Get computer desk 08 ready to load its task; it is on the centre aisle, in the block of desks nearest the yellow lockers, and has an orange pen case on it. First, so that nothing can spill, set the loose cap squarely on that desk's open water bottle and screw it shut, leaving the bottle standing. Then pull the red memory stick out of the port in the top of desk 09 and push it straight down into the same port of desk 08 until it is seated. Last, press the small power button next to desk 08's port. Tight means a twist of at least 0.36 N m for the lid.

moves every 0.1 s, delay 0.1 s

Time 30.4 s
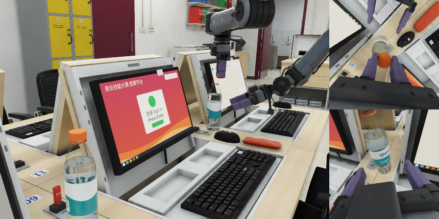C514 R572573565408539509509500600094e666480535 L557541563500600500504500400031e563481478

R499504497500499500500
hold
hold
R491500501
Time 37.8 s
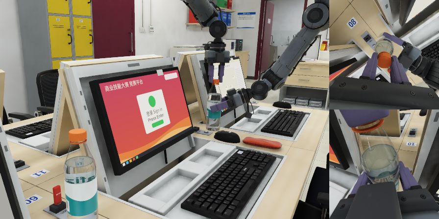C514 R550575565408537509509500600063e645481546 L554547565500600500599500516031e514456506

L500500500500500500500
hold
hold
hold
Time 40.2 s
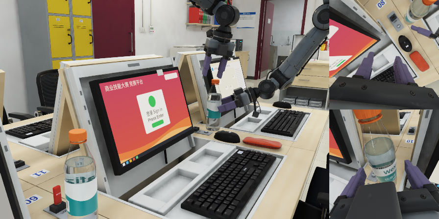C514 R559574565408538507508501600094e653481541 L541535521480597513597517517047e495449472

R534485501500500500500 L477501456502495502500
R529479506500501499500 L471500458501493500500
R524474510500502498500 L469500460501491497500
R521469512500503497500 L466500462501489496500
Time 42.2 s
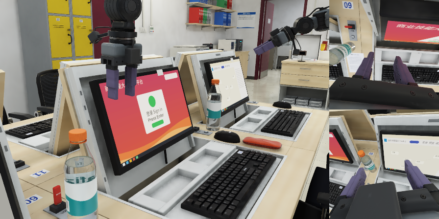C514 R601516587417553517521501598094e699464514 L469538434496600503562500579047e497398415

L461507468497496495500
L461509469496497495500
L461509468496498495500
L463509471496498495500e487533532
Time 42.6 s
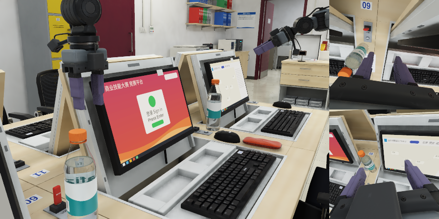C514 R601516587417553517520501598094e699464514 L452541420504600498557499582047e493406421

L466508473496498496500
L469506480497499497500
L478506481497499497500
R501500500 L487503489
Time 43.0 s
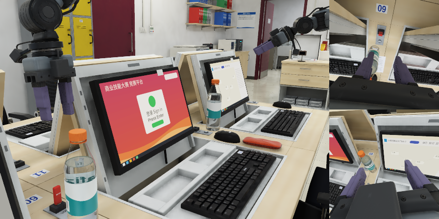C514 R601516587417553517520501598094e699464514 L438544409511599494555498583047e489423435

L494501496
hold
L499500500
hold
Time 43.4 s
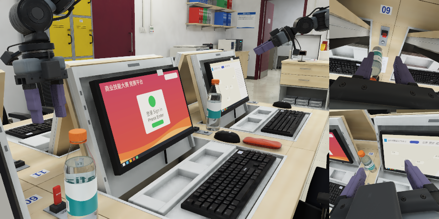C514 R601516587417553517520501598094e699464514 L436545407512599493555499584047e491432440

hold
R500502500e497503498 L500502499
R500507500e497508498 L500507500e500507500
R500512500e499513500 L500513500e500513500
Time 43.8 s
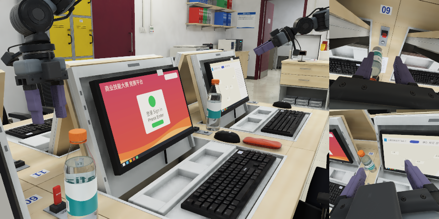C514 R601517587417553517520501598094e698464514 L436546407512599493555499584047e490432440

R500517500e500518500 L500518500e500519500
R500522500e500521500 L500522499e501525501
R500527500e499522501 L500526499e504532503
R500524500e499521501 L500525500e503527502
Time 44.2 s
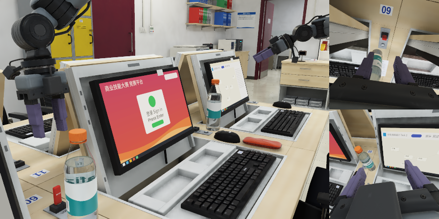C514 R601526587417553517520500598094e698472514 L436554407512599493555499584047e491440440

R500520500e500520500 L500521501e500521500
R500521500e500521500 L499520500e501522501
R500520500e500521500 L499520500e500520500
R500519500e500520500 L501521500e499519499
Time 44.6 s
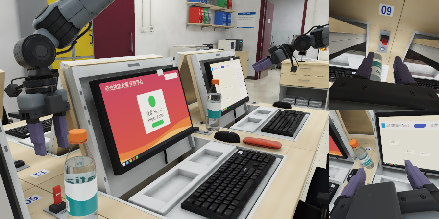C514 R601536587417553517520501598094e698481514 L436564407512599493555499584047e492451441

R500521500e500520500 L500520499e500521500
R500522500e500521500 L500521500e501522501
R500520500e500521500 L500521500e500521500
R500520500e500521500 L500521500e499519499
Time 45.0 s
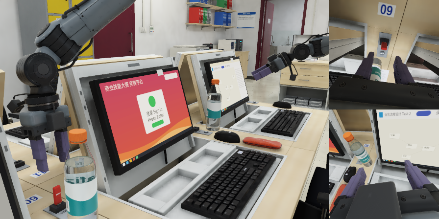C514 R601545587417553517520500598094e698490514 L436574407512599493555499584047e492461441

R500521500e500521500 L500520500e500521500
R500521500e500521500 L499520500e500522501
R500520500e500521500 L500521500e499519499
R500520500e500521500 L500521500e499519499
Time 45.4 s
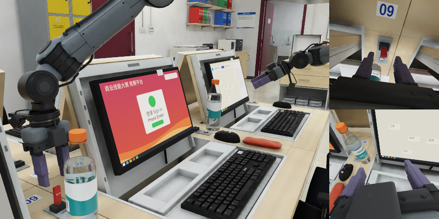C514 R601554587417553517520500598094e698499514 L436583407512599493555499584047e492470441

R500520500e500521500 L500520500e499519499
R500517500e501520500 L500517500e497514498
R500512500e501516500 L500511500e496507496
R500506500e501509500 L499505500e498503498
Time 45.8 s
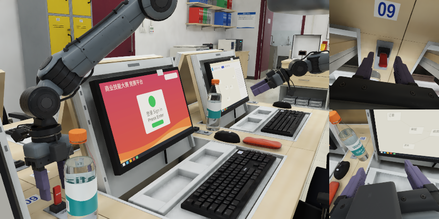C514 R601562587417553517520501598094e698509514 L436591407512599493555499584047e491477440

R500502500 L500502500
hold
hold
hold
L499500500500500500486
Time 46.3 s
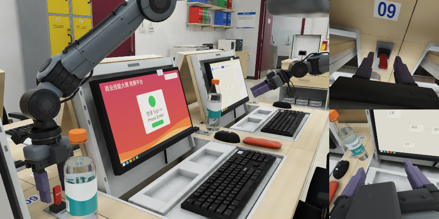C514 R601563587417553517520501598094e698511514 L436592407512599493555499584047e490478440

hold
L498501500
hold
hold
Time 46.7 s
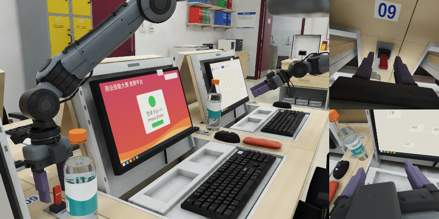C514 R601563587417553517520501598094e698511514 L436591407512599493555499584046e491479440

hold
L500500500500500500467
hold
hold
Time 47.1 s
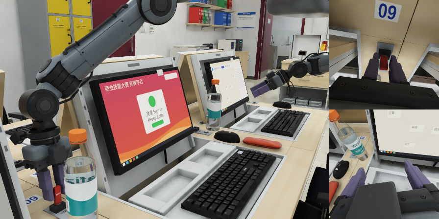C514 R601563587417553517520501598094e698511514 L436592407512599493555499584019e491480440

hold
L500498500
L499494500
L499487500
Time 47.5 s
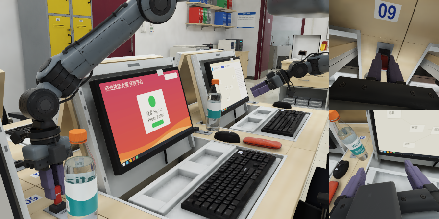C514 R601563587417553517520501598094e698511514 L436591407512599493555499584017e491479440

L499480500
L500474500
L501471500
L500464500
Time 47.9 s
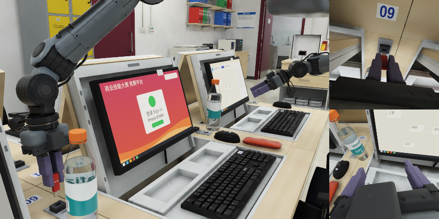C514 R601563587417553517520501598094e698511514 L435582407511599493555500584017e488468436

L500454500
L500447500
L501445500
L506449502
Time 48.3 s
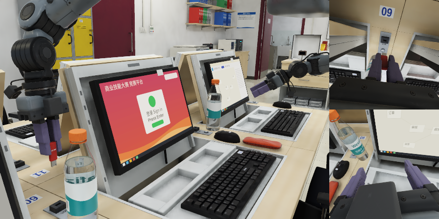C514 R601563587417553517520501598094e698511514 L435561407511599493555500583017e490452426

L513455505501499500500
L521465509502499502500
L529474513504500506500
Re500500500 L537482518506500509500e553486454
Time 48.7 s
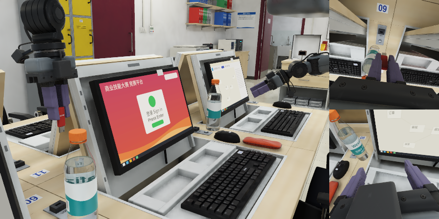C514 R601563587417553517520501598094e698511514 L442543411508600495555500584017e501445411

L544488520507499509500e557489460
L547491523507499509500e560495465
L548493524507499510500e563499470
L546495526507499510500e560501477
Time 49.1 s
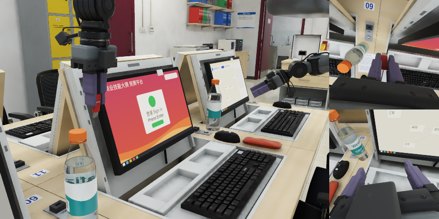C514 R601563587417553517520501598094e698511514 L461538420493600504554500584017e525440393

L542497530507499509500e551502485
L536501536505499507500e534505492
L531505540e513506497
L525509545e493507500
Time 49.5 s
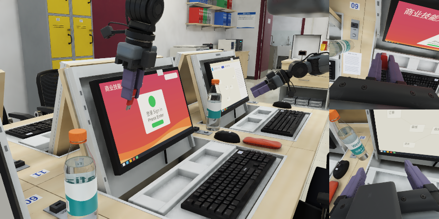C514 R601563587417553517520501598094e698511514 L479537434481598511553501585017e547442386

Re500501500 L520511548501500500500e479509504
L518513550e469508507
L519514550e462511511
L519511551e455510517
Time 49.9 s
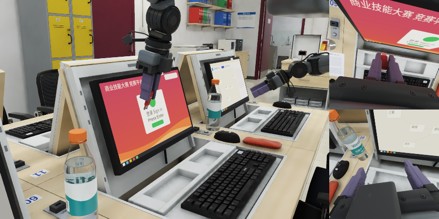C514 R601563587417553517520501598094e698511514 L488542455481597512553500585017e539445388

L519511551
L520508550500500499500
L523503549499501497500
L526498548497501495500
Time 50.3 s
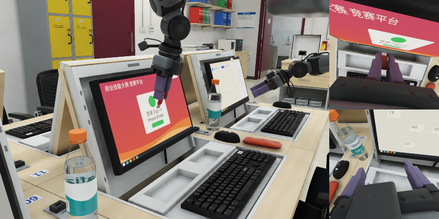C514 R601563587417553517520501598094e698511514 L497546477482598512553500585017e516448398

L528494547496500493500
L529491545495499492500
L530489545494499491500e453491585
L530488545494500491500e466486586
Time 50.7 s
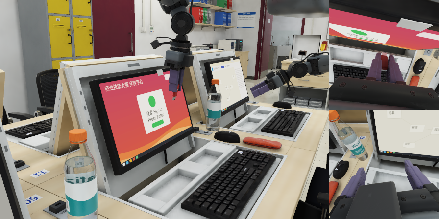C514 R601563587417553517520500598094e698511514 L509544497492599506553499585017e488447427

L529488546494500492500
L529490546495500492500e488487575
L526494547496500492500e497489569
L521497549497500494500e502494562
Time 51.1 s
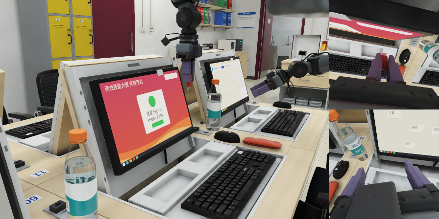C514 R601563587417553517521500598094e698511514 L522539518504600498553500585017e477441464

L518501551498500496500
L515505552499500498500
L512508553499500498500
L509513549
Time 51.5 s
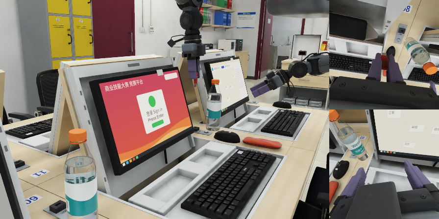C514 R601563587417553517520500598094e698511514 L529540540509599494553500585017e480440490

L507519542500500499500
L506528532500500499500
L504536522
L502544512
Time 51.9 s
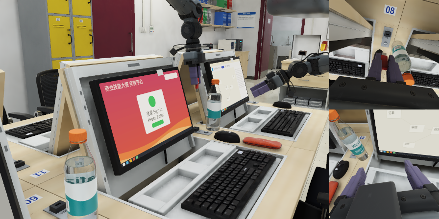C514 R601563587417553517520500598094e698511514 L532550557511599492553500585017e486446508

L500551504
L500552500
L500547499
L499539499
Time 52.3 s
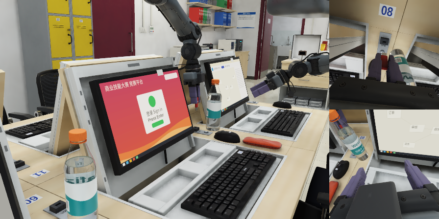C514 R601563587417553517520500598094e698511514 L533572559511599493553500585017e491460513

L499531499
L499520500
L500508500
L500501500
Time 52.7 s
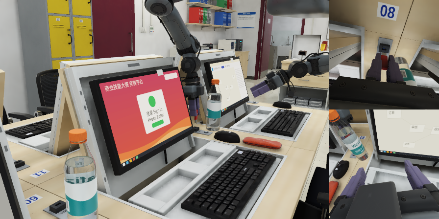C514 R601563587417553517520501598094e698511514 L532583559511599493553500585017e494468515

hold
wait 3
L499500501
hold
hold
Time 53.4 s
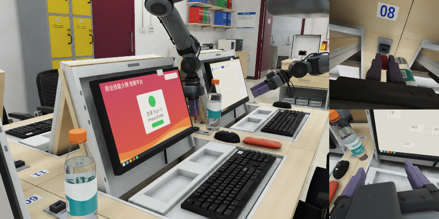C514 R601563587417553517520501598094e698511514 L532583559511599493553500585017e494468515

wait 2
L500502500
L500505500
L500506499
L501505499
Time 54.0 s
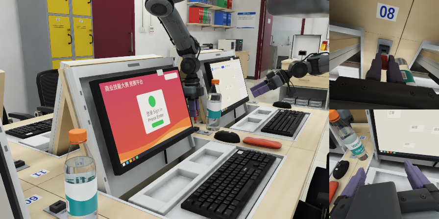C514 R601563587417553517520501598094e698511514 L532584560511599493553500585017e495469515

L500505500
L500505500
L500505500
L500505500
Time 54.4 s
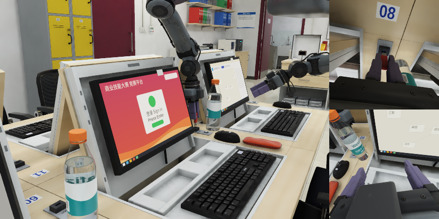C514 R601563587417553517520500598094e698511514 L532587559511599493553500585017e496471515

L500505500
L500505500
L500506500
L500507500
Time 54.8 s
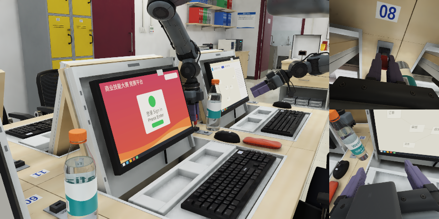C514 R601563587417553517520501598094e698511514 L532589559511599493553500585017e496472515

L500500500
hold
hold
hold
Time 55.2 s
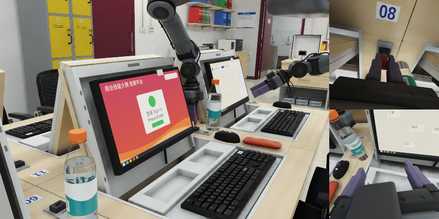C514 R601563587417553517520501598094e698511514 L532589559511599493553500585017e496472515

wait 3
L500502500
hold
L500503500
hold
hold
L501502500
L500502499
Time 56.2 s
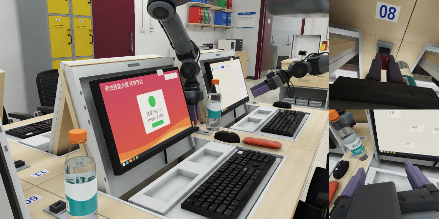C514 R601563587417553517520501598094e698511514 L532589559511599493553500584017e496472515

hold
L499503500
hold
L500503501
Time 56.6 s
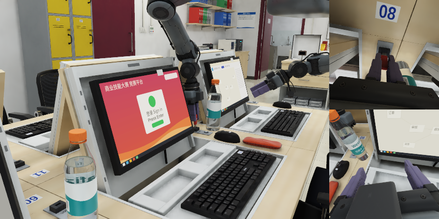C514 R601563587417553517520501598094e698511514 L532589559512599493554500584017e496472515

hold
L501502501
hold
L502503500
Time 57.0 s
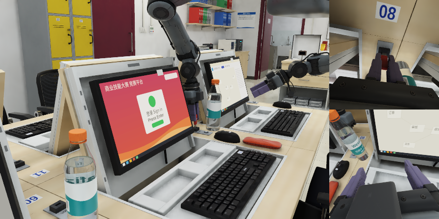C514 R601563587417553517520501598094e698511514 L532589559511599493553500585017e496472515

L502503499
L502502499
L502502498
L501503497
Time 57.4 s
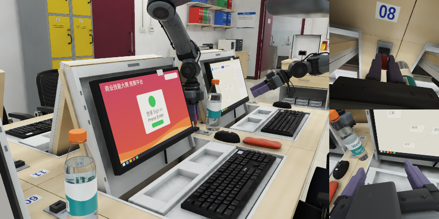C514 R601563587417553517520501598094e698511514 L532589559511599493553500585017e496472515

hold
L499503497
L499503496
L498503497
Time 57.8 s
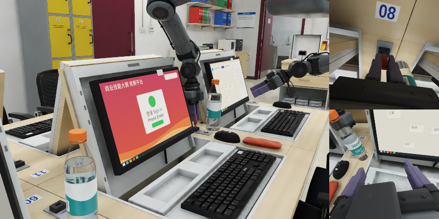C514 R601563587417553517520500598094e698511514 L532589559511599494553499585017e496472515

L497503497
L497503499
hold
L498503501
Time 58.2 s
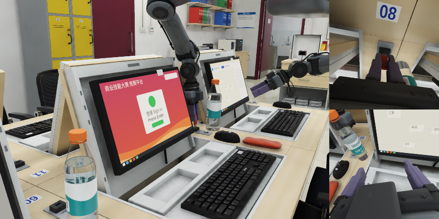C514 R601563587417553517520500598094e698511514 L532589559512599493554500584017e496472514

hold
L498503502
L499503503
L501502502
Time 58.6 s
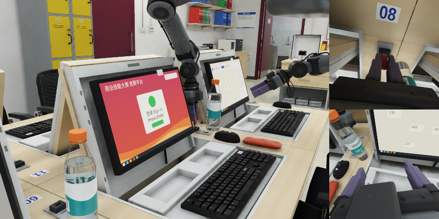C514 R601563587417553517520501598094e698511514 L532589559512599492554500584017e496472515

L502502502
L503502502
L505503502
L506503501
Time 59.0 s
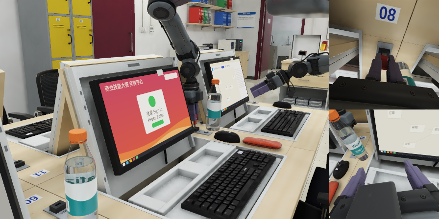C514 R601563587417553517520501598094e698511514 L532589560510599492553501585017e497472516

L507502501
L508502500
L508503500
L508503500
